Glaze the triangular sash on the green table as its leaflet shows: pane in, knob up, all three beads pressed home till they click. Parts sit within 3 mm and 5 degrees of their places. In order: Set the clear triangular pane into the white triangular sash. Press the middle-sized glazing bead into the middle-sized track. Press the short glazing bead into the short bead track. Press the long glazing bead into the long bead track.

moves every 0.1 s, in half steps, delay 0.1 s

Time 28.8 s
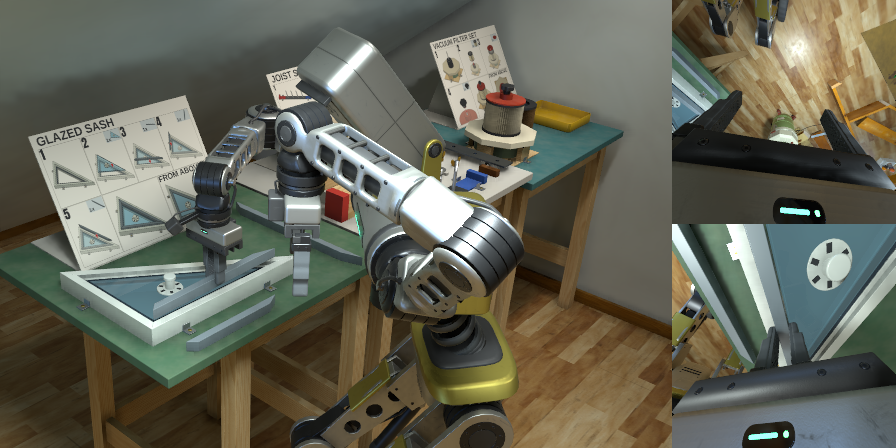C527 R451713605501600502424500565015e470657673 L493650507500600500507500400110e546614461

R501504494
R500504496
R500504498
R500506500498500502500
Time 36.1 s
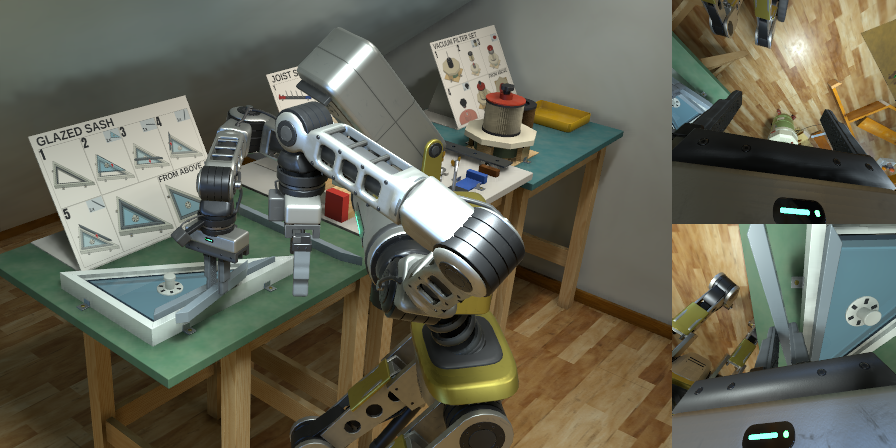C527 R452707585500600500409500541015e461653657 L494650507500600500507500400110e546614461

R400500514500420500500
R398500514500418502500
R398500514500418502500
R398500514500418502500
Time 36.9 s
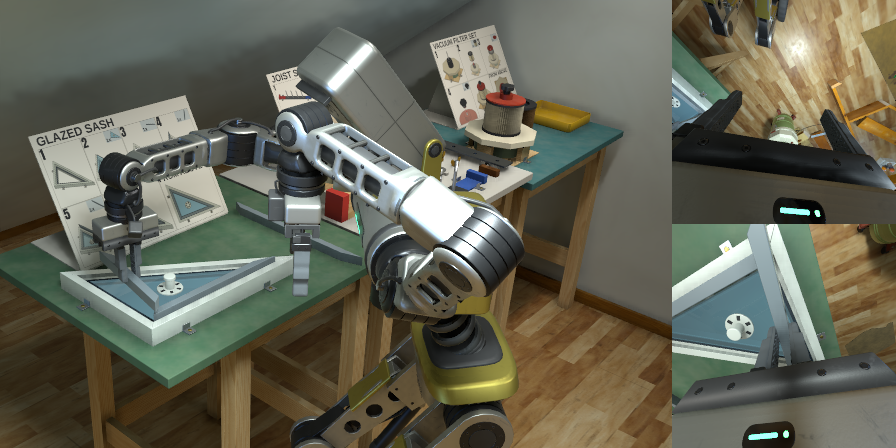C527 R410707592501600500425501434015e457657647 L493650507500600500507500400110e546614461

R472510503500480502500
R488510501500492502500
R496508500
hold
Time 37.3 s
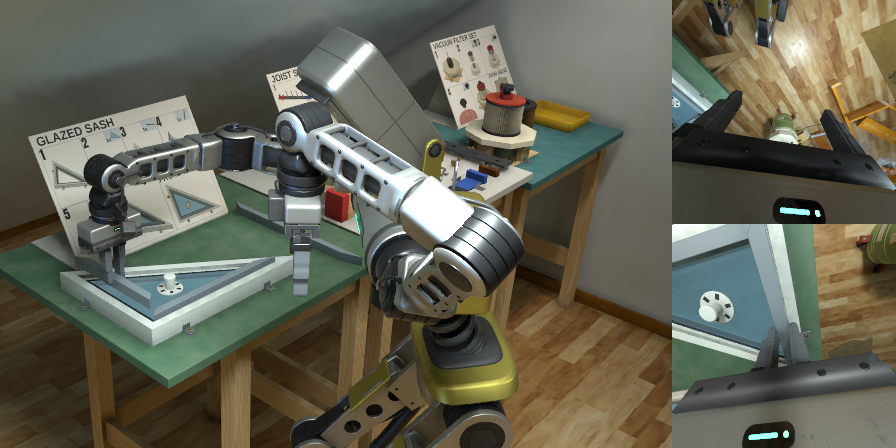C527 R404708592501600499435500424015e456658642 L493650507500600500507500400110e546614461

hold
hold
R500506500
R502514500
R502518500502500500500
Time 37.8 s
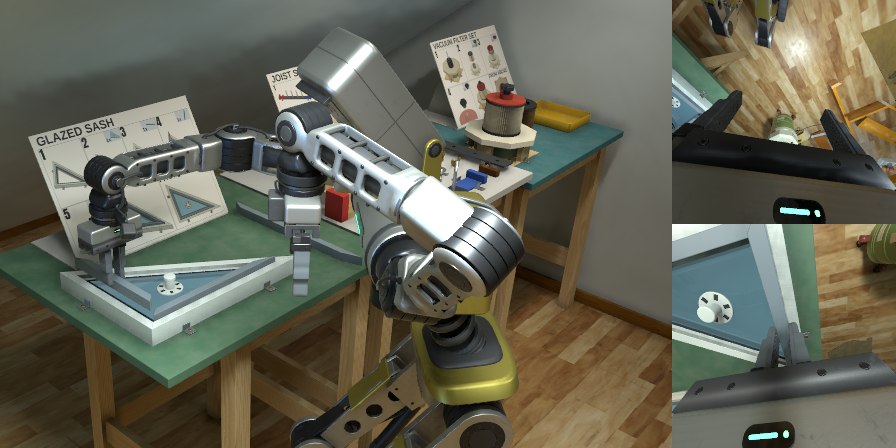C527 R404709592500600499435500424015e456658642 L494650507500600500507500400110e546614461

R504514500
R506510499
R506508501
R502510500
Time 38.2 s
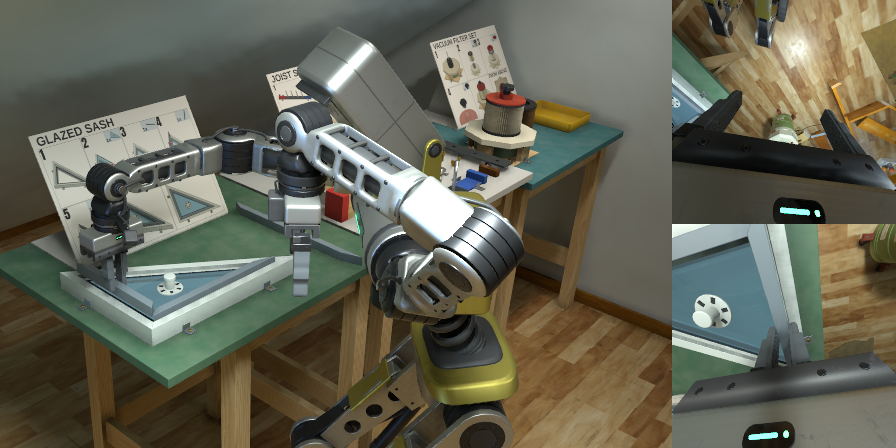C527 R405712592500600500435500424015e456659643 L493650507500600500507500400110e546614461

R500510500
R500510500
R500510500
R498510500
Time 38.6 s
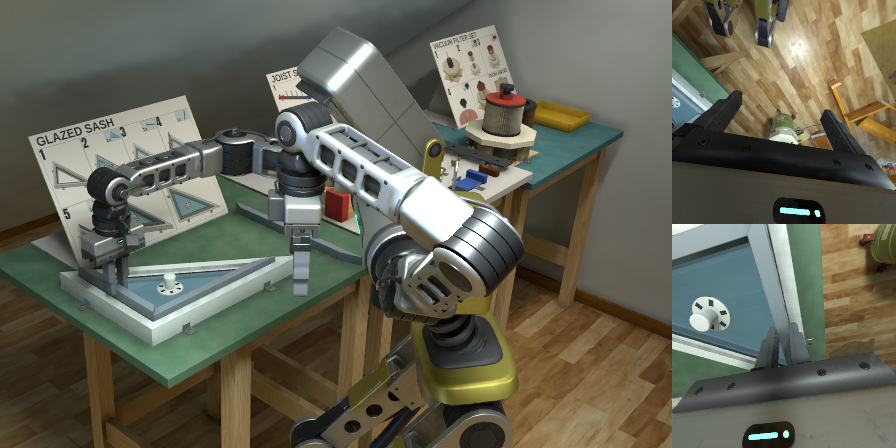C527 R406715592500600500435500424015e456660643 L493650507500600500507500400110e546614461

R498508500
hold
hold
R500510500
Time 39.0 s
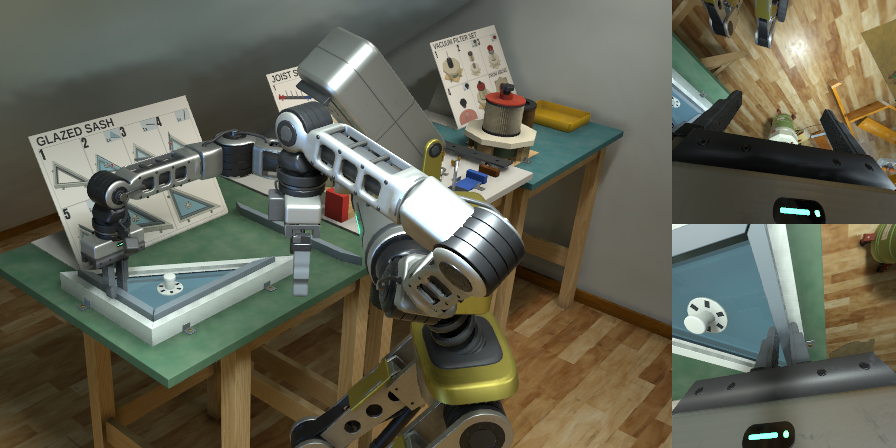C527 R405716592500600500435500424015e456661643 L494650507500600500507500400110e546614461

R500518500
R500526500
R500530500
R500532500
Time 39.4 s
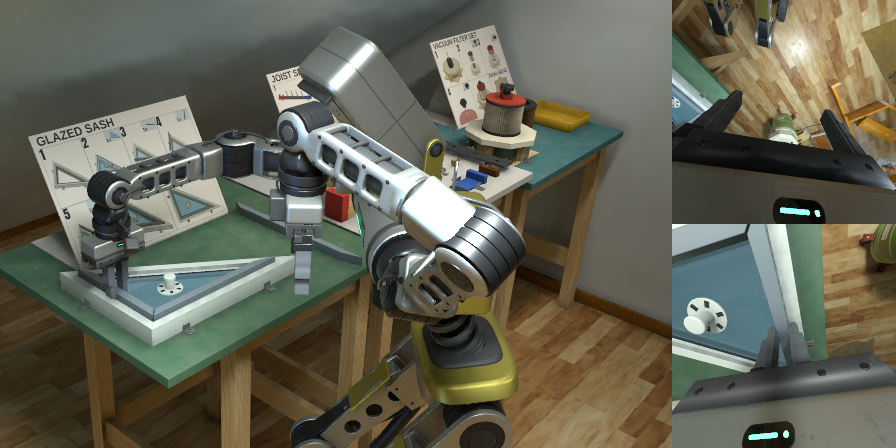C527 R405716592500600500435500424015e456661643 L494650507500600500507500400110e546614461

R502528500
R502520500
R502510500
R502500500
R500492498
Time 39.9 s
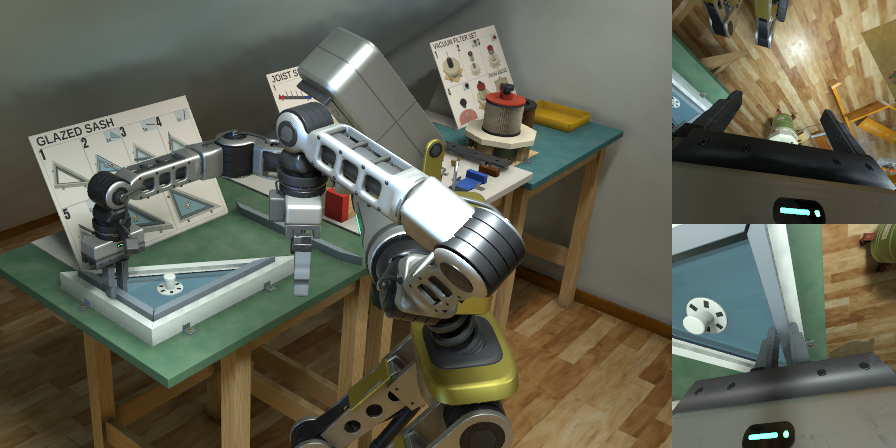C527 R405716592500600500435500424015e456661643 L494650507500600500507500400110e546614461

R500490498
hold
hold
R502490500500500500527
hold
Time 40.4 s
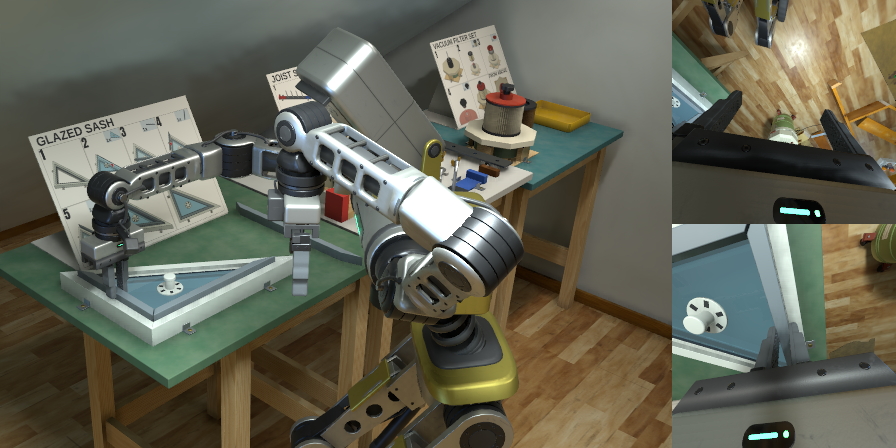C527 R405716592500600500435500424015e456661643 L493650507500600500507500400110e546614462

hold
R500502500
hold
hold
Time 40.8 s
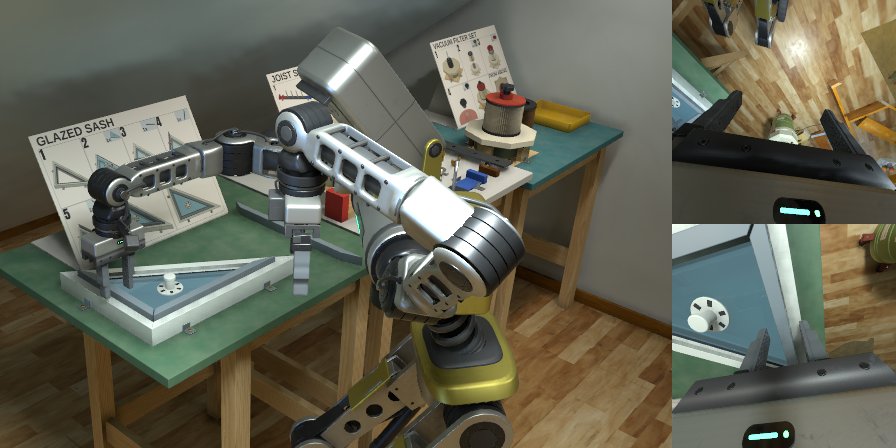C527 R405715592500600500435500424042e456661643 L493650507500600500507500400110e546614461

hold
hold
R500494500
R500486500
R500470500
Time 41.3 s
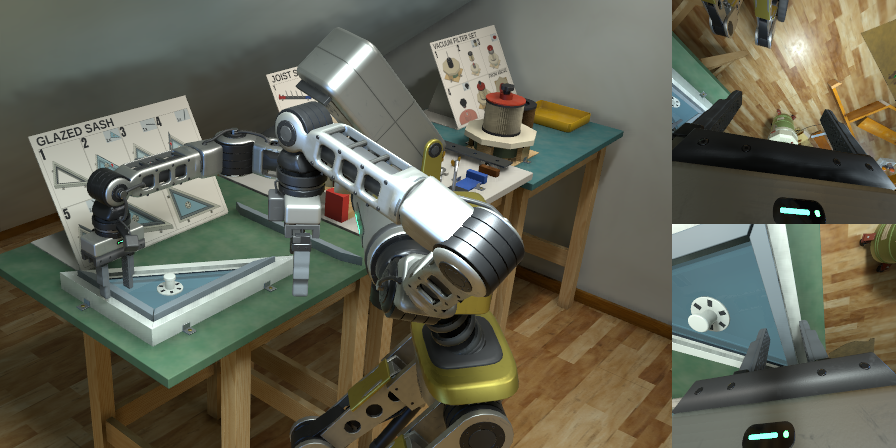C527 R405714592500600500435500424042e456661643 L493650507500600500507500400110e546614461

R502460504500502500500
R510464519500512500500e506474521
R521476536500528500500
R538488564500550500500
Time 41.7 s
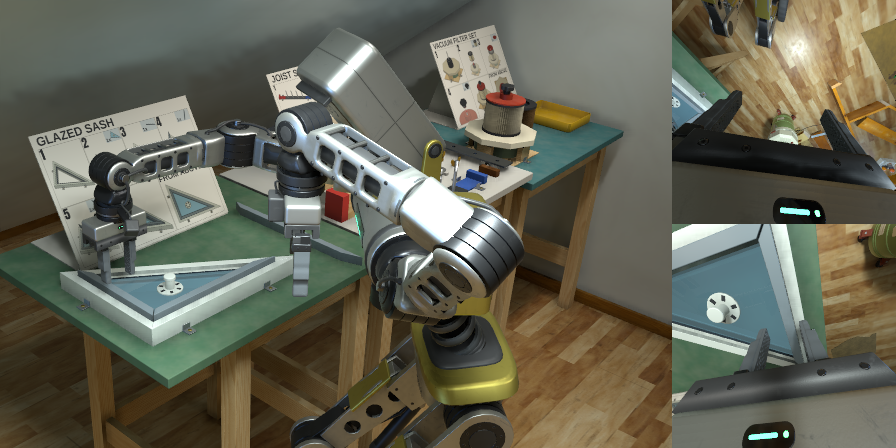C527 R406707594500600500432500426042e457656645 L493650507500600500507500400110e546614461

R550496587500570500500
R556500602500584500500
R560500606500590498500
R562500607500594498500
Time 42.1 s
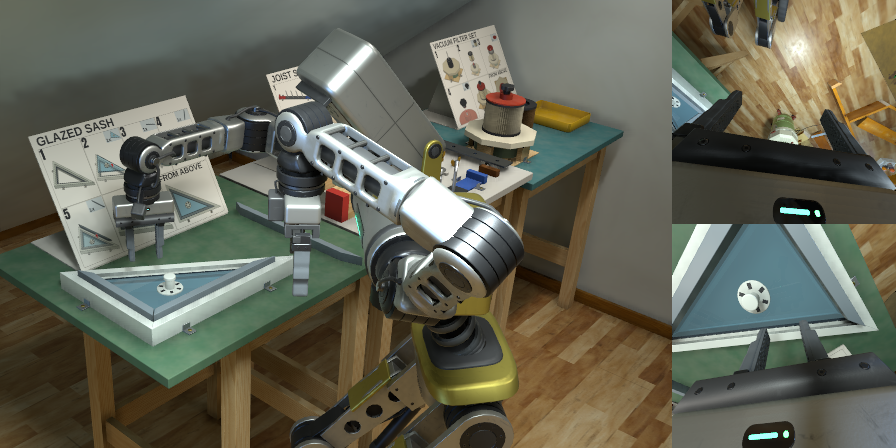C527 R416706611499600500406499466042e464655664 L493650507500600500507500400110e546614462

R564500607500596500500
R562500609500596500500
R562500609500594498500
R562500609500594498500
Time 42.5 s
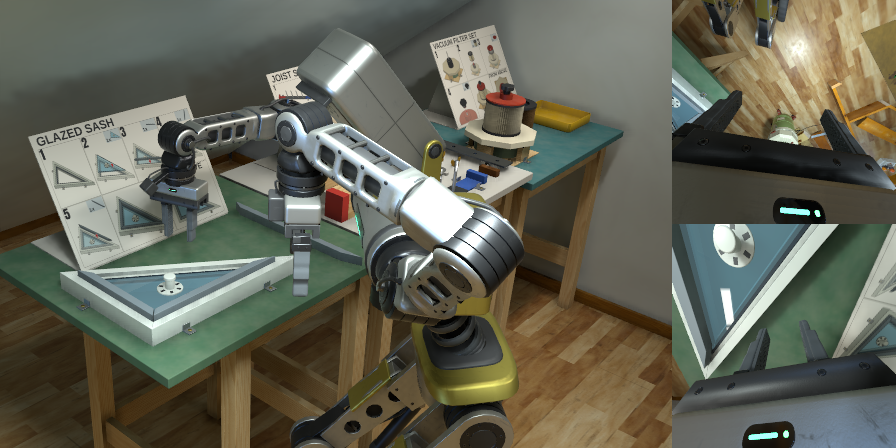C527 R429706634499600500406499535042e481657685 L494650507500600500507500400110e546614462

R562500607500594498500
R562502607500594500500
R562502607500594500500
R562500609500594498500
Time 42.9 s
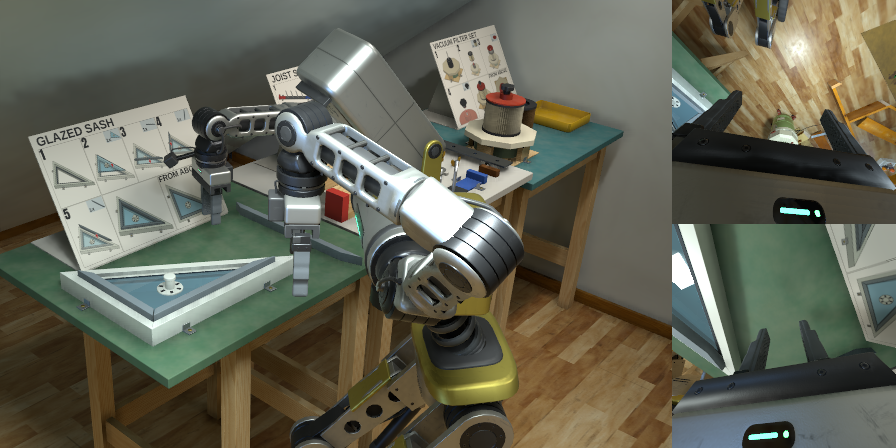C527 R444706660499600500460500592042e502659698 L493650507500600500507500400110e546614462

R560500606500594498500
R560500606500592498500
R560500604500590500500
R553500594502578500500
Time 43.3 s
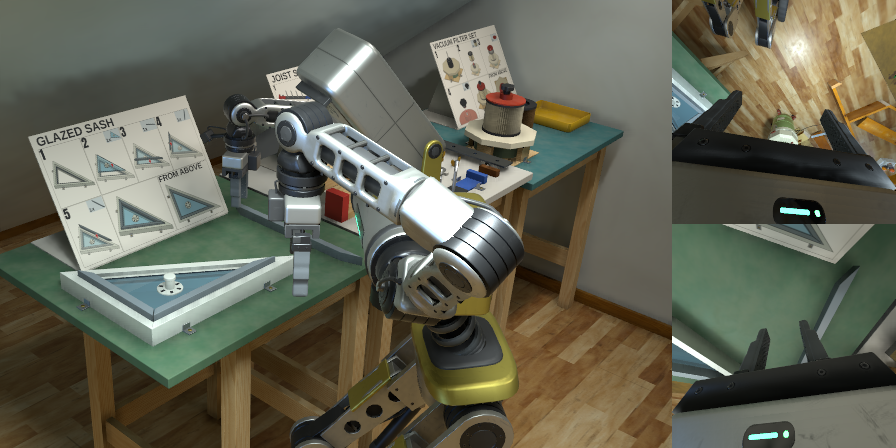C527 R456706681500600499520501598042e523662703 L493650507500600500507500400110e546614462

R545500577502562498500e553512497 Le500498500
R529500549500538498500
R514500525500518500500
R505500511
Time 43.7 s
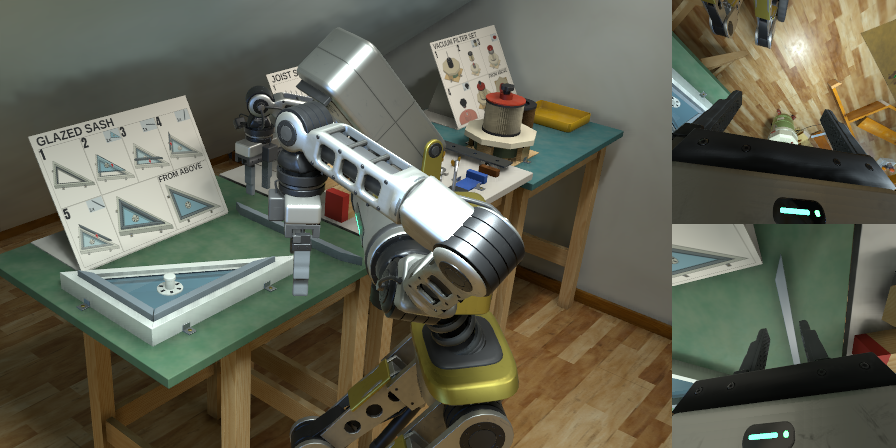C527 R465706697500600500563500578042e536664703 L494650507500600500507500400110e546614462

hold
R500500500500500500500
hold
R500500498
R502502496
R509504491
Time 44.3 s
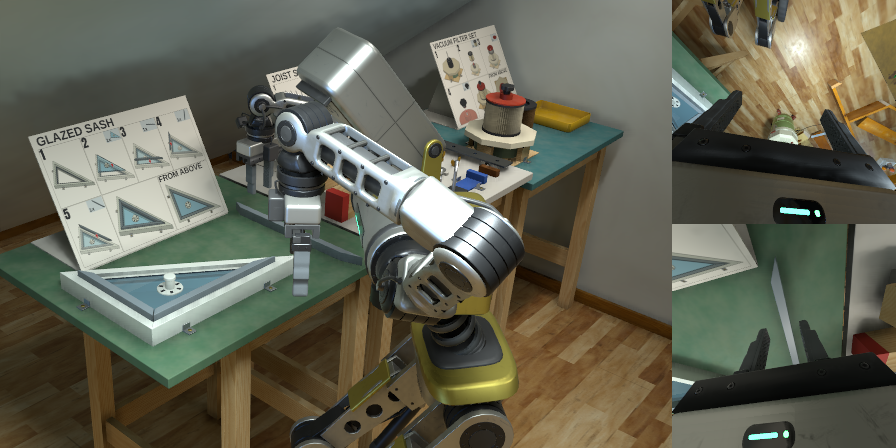C527 R466706698500600500565500576042e537664703 L494650507500600500507500400110e546614462

R526512478
R544518462
R559528450
R566534442e564516484
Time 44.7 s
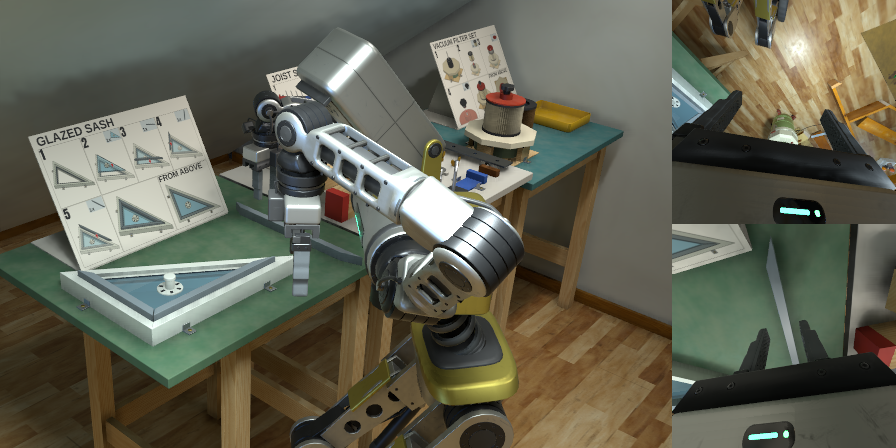C527 R471708694500600500565500576042e542665702 L493650507500600500507500400110e546614462

R564538444
R553540453
R537540469
R520538484
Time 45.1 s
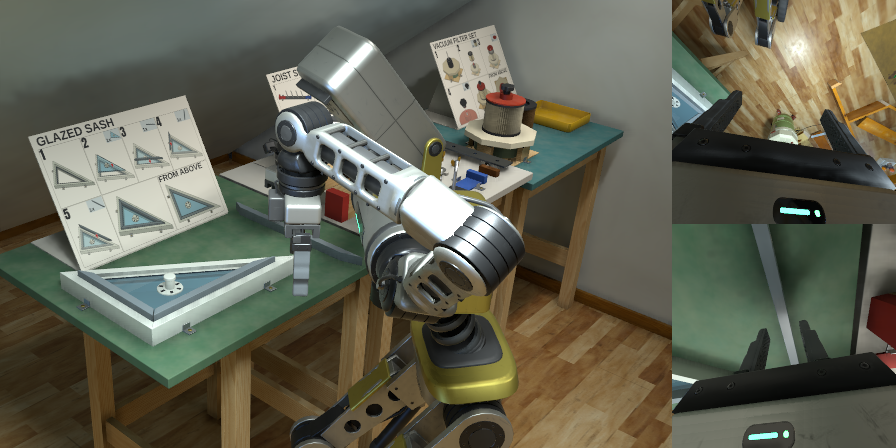C527 R484716682499600500565500576042e555667698 L494650507500600500507500400110e546614461

R509532493
R502522498
R500512500
R500506500
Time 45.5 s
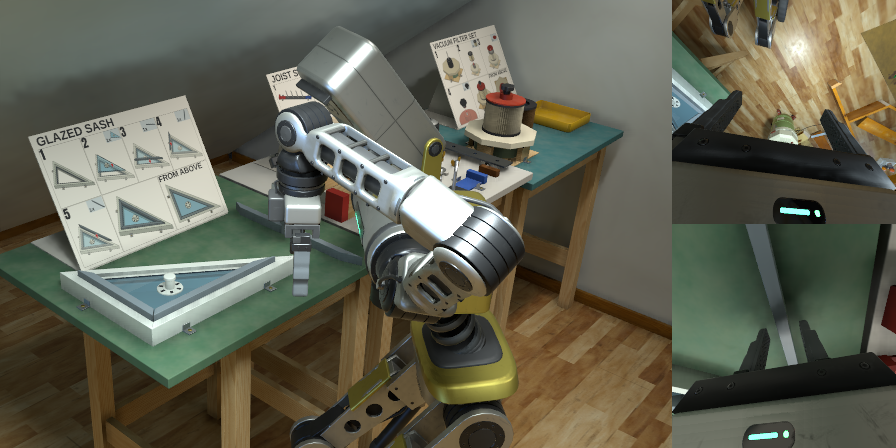C527 R487723680500600500565500576042e557667698 L493650507500600500507500400110e546614461

hold
hold
R500500500500500500460
R500500500500500500460
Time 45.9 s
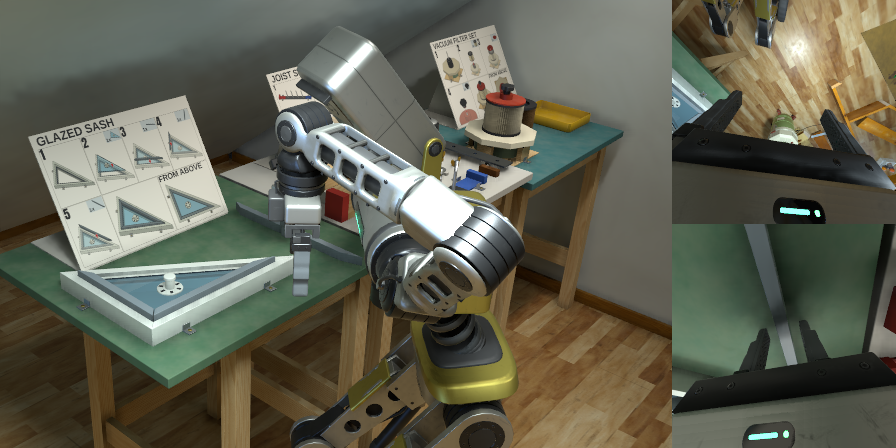C527 R487724680500600500565500576042e557667698 L493650507500600500507500400110e546614461

R500500500500500500463
hold
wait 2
R500494500
R500484500
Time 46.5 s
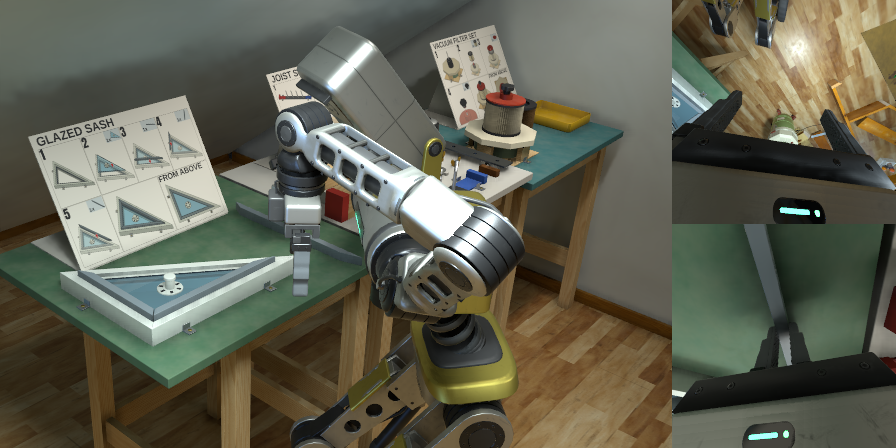C527 R487724680500600500565500576016e557667698 L493650507500600500507500400110e546614461

R500462500e498508500
R496442498e492508503
R485432485500494500500e473502511
R471436469500486500500e448494519
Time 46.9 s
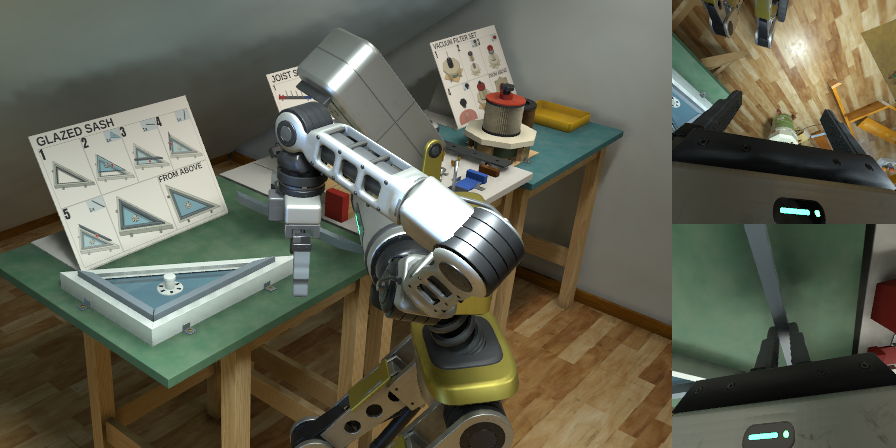C527 R487714680499600500564500577016e557668698 L494650507500600500507500400110e546614462

R449458447500476498500e411488525
R429478429500468500500
R420492418500462500500
R416498411500460500500
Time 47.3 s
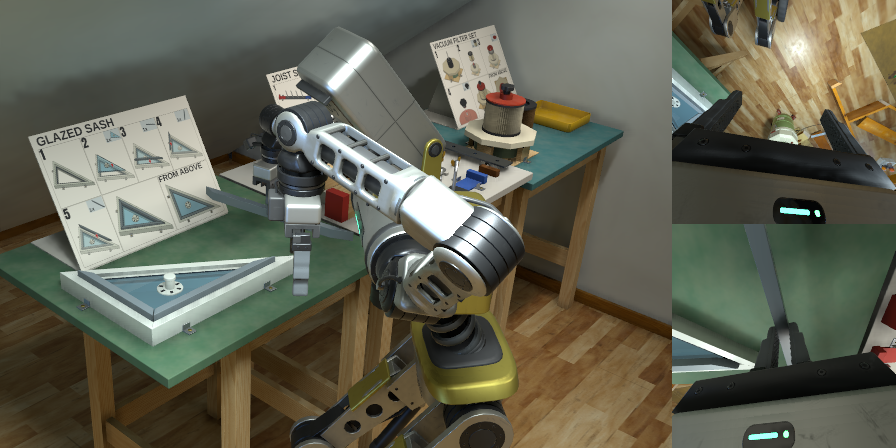C527 R474706667500600500548500588016e539665702 L493650507500600500507500400110e546614461

R414500409500458500500
R414500411500458502500
R414500411498458502500
R414500411498458502500
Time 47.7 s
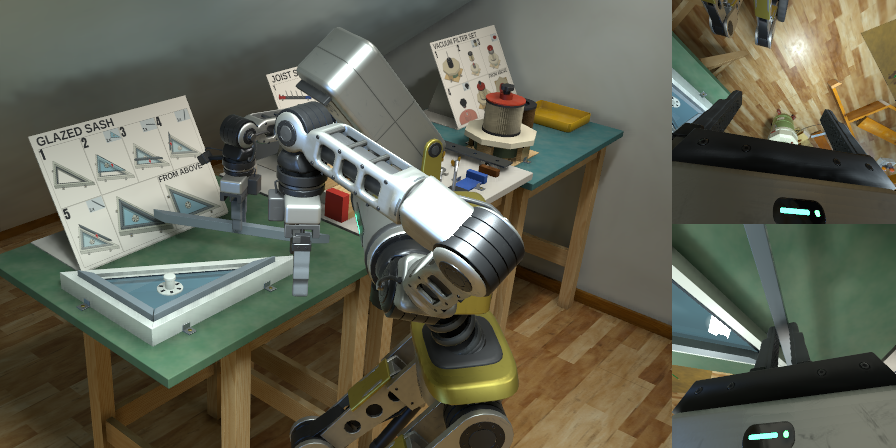C527 R456706648501600501518499598016e509660700 L493650507500600500507500400110e546614461

R412500411500458502500e387482441
R414500413500458502500
R425500424500464502500
R438502438500472502500
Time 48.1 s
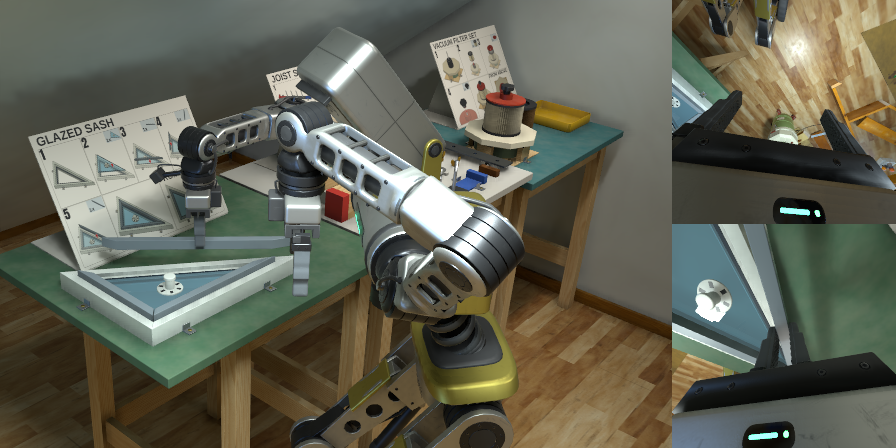C527 R438707628501600500487500599016e484656687 L493650507500600500507500400110e546614461

R460506460500484502500
R480510482498492502500
R490510495
R496506500
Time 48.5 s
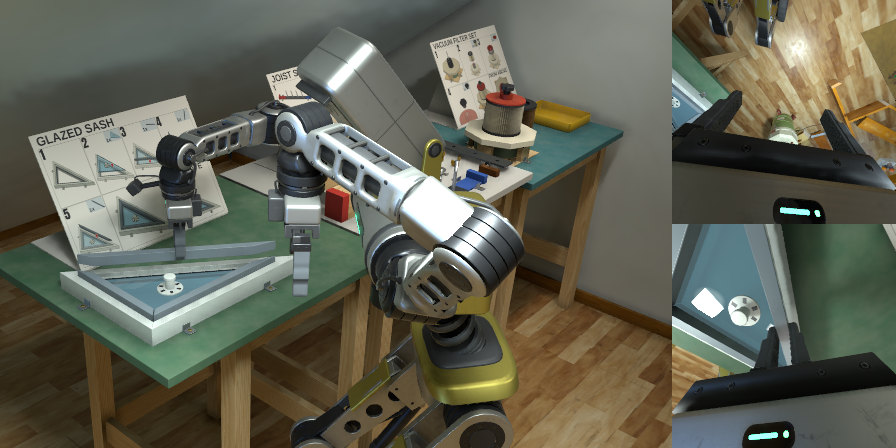C527 R431708621500600500476500597016e474657678 L493650507500600500507500400110e546614461

hold
hold
hold
R500508502
R502516502
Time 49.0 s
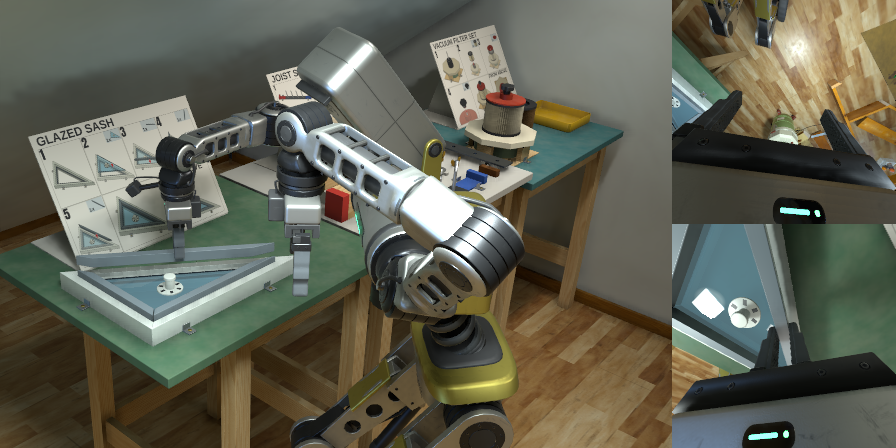C527 R431709621500600500476500597016e474657678 L493650507500600500507500400110e546614461

R502518500
R500514496
R501510494
R501508494
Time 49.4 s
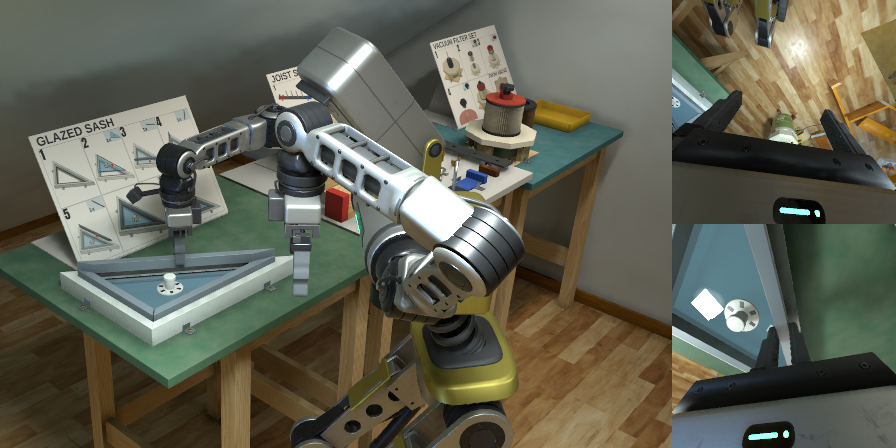C527 R431712620500600500476500597016e474658679 L493650507500600500507500400110e546614461

R502508496
R500508500
R500510502
R500510502
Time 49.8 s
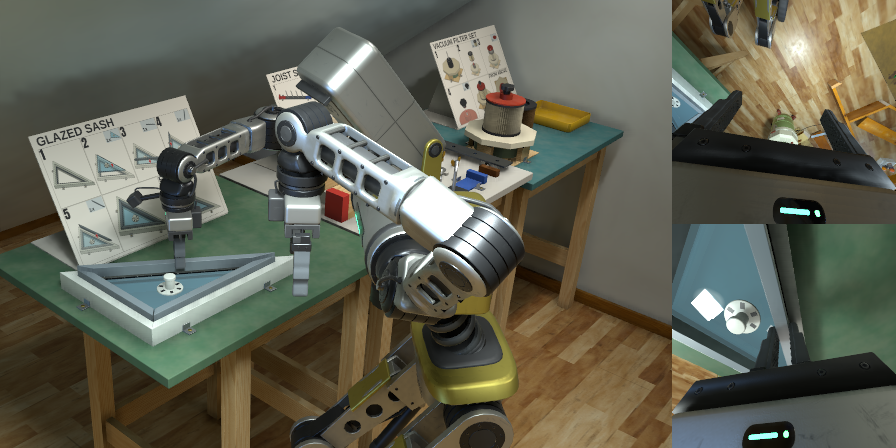C527 R431714620500600500476500597016e474659678 L493650507500600500507500400110e546614461

R500510500
R500508500
hold
hold
R500510500
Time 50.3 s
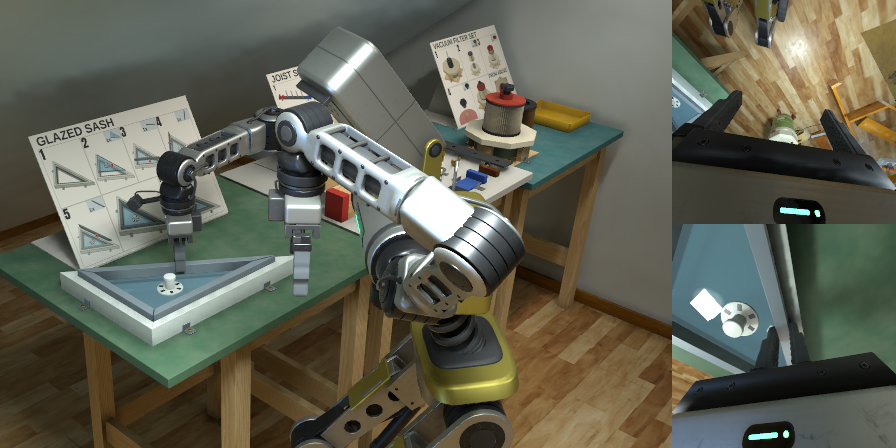C527 R431716620500600500476500597016e474660678 L494650507500600500507500400110e546614461

R500518500
R500526500
R500532500
hold
R500530500500500498500
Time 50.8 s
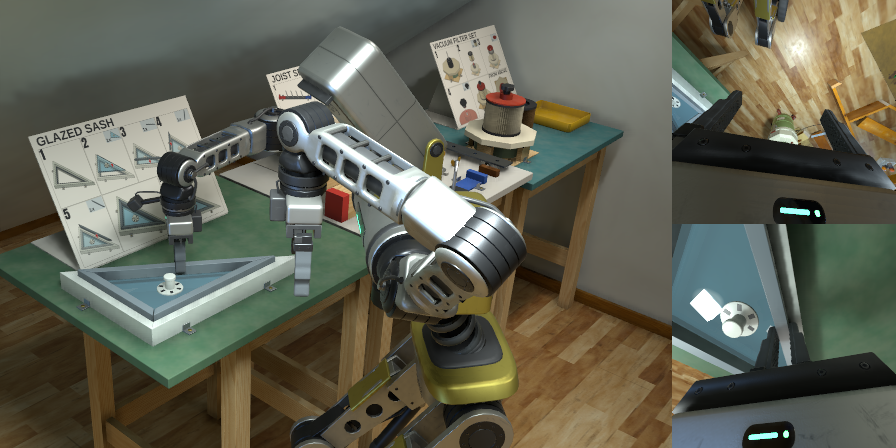C527 R431716620499600500476500597016e474660678 L494650507500600500507500400110e546614461

R500520500
R500510500
R500500500
R500492500
R500490500
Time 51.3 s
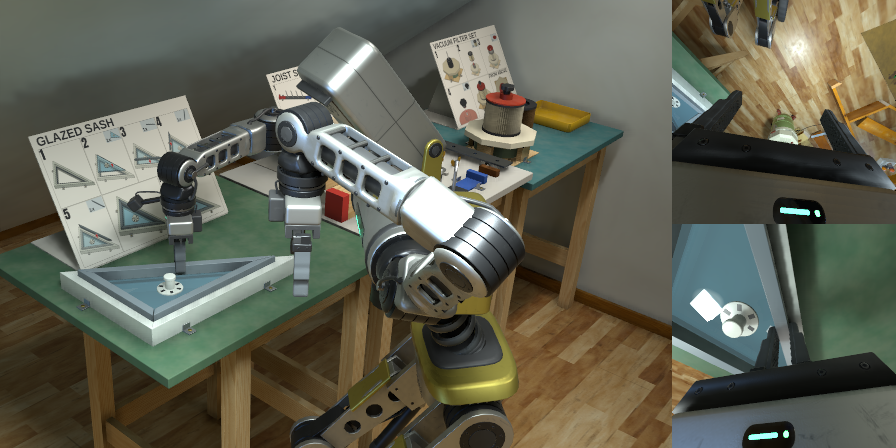C527 R431716620499600500476500597016e474660678 L494650507500600500507500400110e546614461

hold
hold
R500490500500500498526
hold
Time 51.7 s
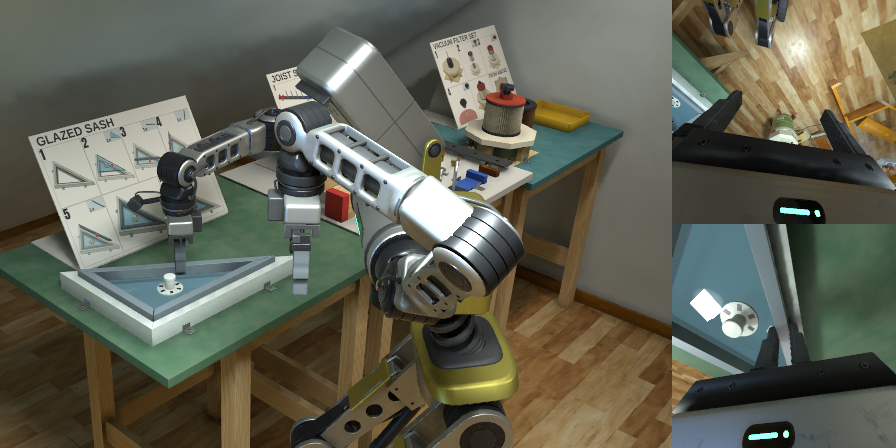C527 R431716620500600500476500597016e474660678 L493650507500600500507500400110e546614462

hold
hold
R500498500
R500492500
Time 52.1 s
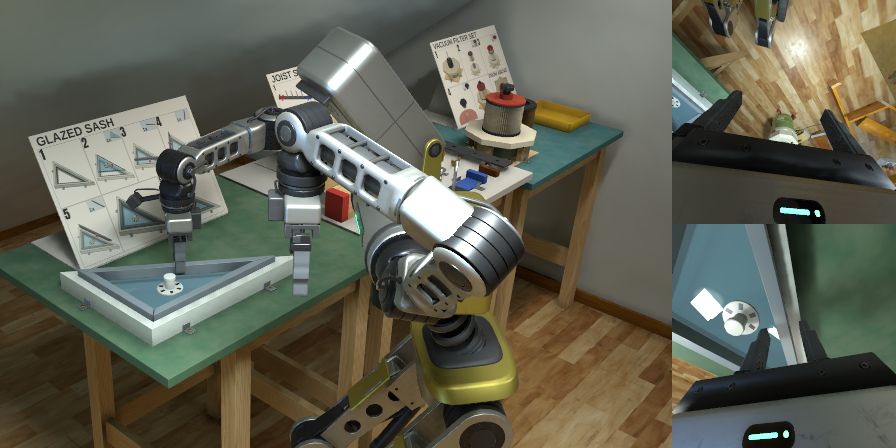C527 R431715620500600500476500597042e474660678 L493650507500600500507500400110e546614461

R500472500
R500444500e502472500
R500422500e500462496
R500412500
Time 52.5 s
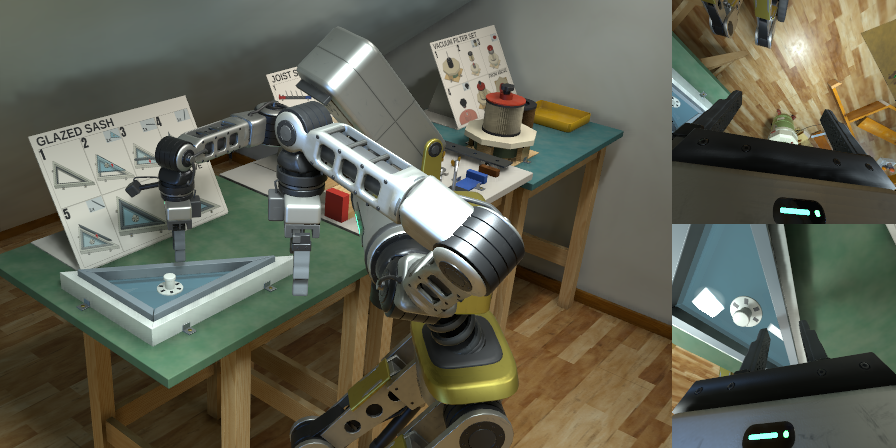C527 R431706620500600500476500597042e474657678 L493650507500600500507500400110e546614461

R500412500
R500416500
R500434500
R500460500
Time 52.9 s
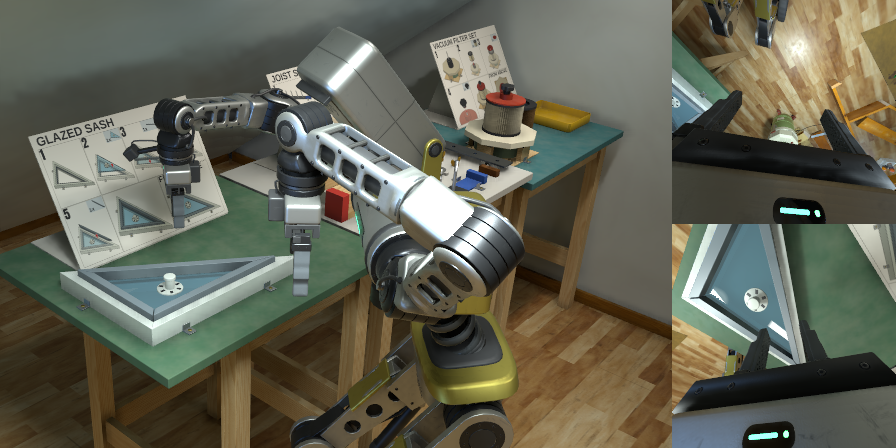C527 R431688620500600500476500597042e474649676 L494650507500600500507500400110e546614461

R500482500
hold
hold
hold
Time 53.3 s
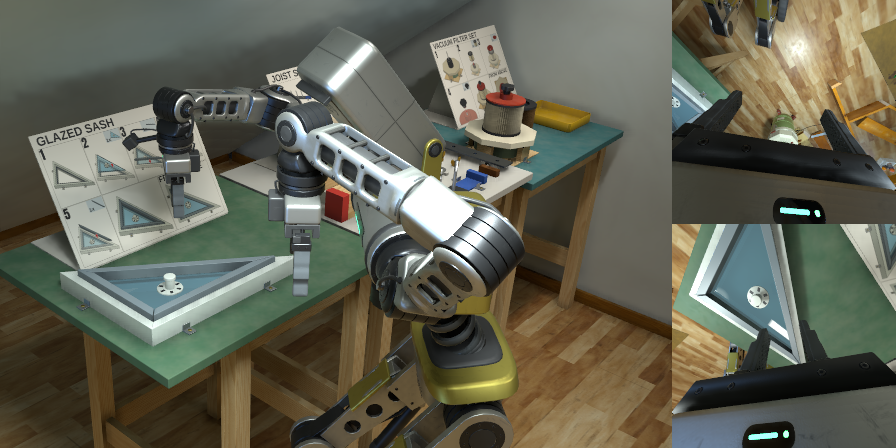C527 R431684620501600500476500597042e473647675 L494650507500600500507500400110e546614461

hold
hold
hold
hold
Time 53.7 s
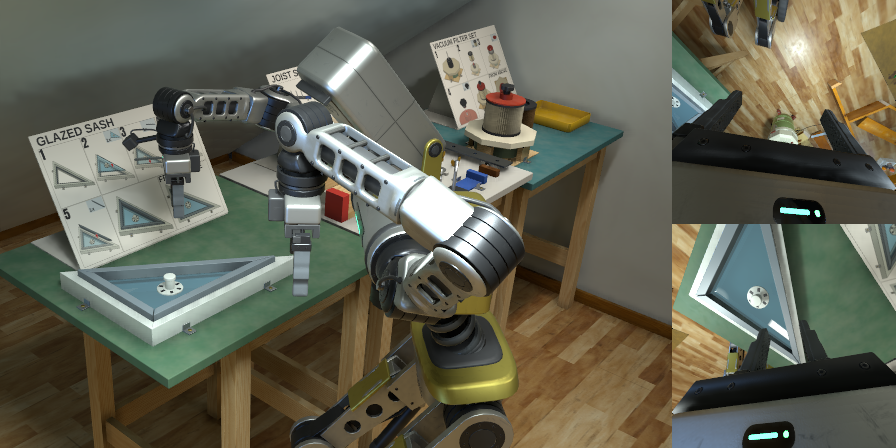C527 R431684620501600500476500597042e473647675 L494650507500600500507500400110e546614461

hold
hold
hold
hold
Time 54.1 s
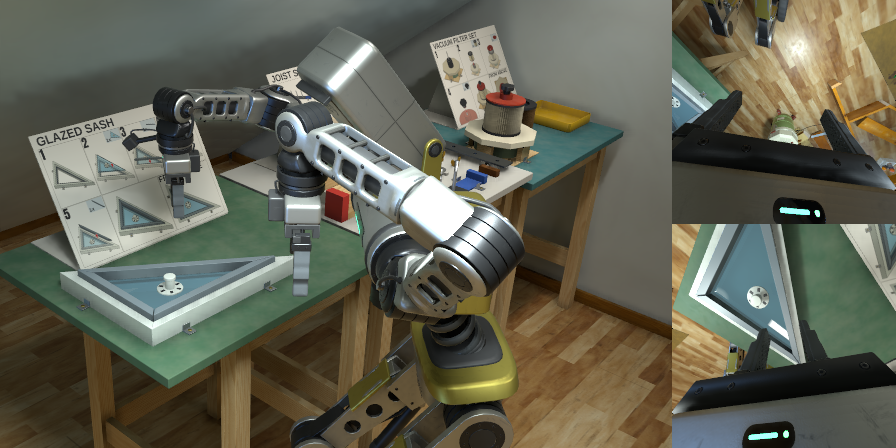C527 R431684620501600500476500597042e473647675 L493650507500600500507500400110e546614461

done
